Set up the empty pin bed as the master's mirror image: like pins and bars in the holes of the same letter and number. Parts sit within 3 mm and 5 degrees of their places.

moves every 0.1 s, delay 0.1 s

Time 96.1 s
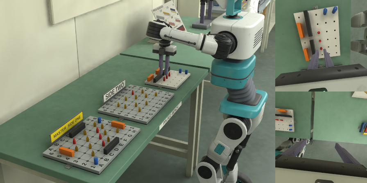C524 R610636841500600500550500587128e680594831 L537692749500600500589500455021e520606678

L500520500
L500517499
L500511500
hold
hold
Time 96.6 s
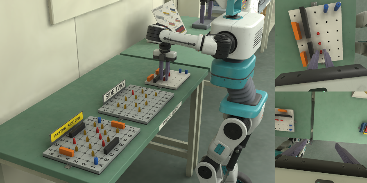C524 R610636841500600500550500587128e680594831 L537701750500600500589500455021e520611680

hold
L499500500500500500479
hold
L500500500
hold
hold
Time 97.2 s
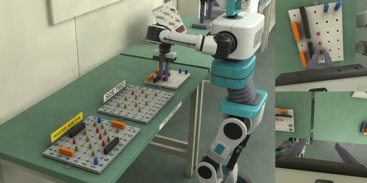C524 R610636841500600500550500587128e680594831 L537701750500600500589500455020e520611680

hold
L500494500
L500484500
L499476497
L498473492
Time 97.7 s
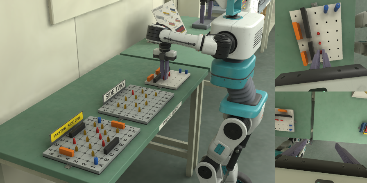C524 R610636841500600500550500587128e680594831 L537698750500600500589500455010e520610680

L493476480e498483478
L488484465
L484492454
L484498451
L484500451
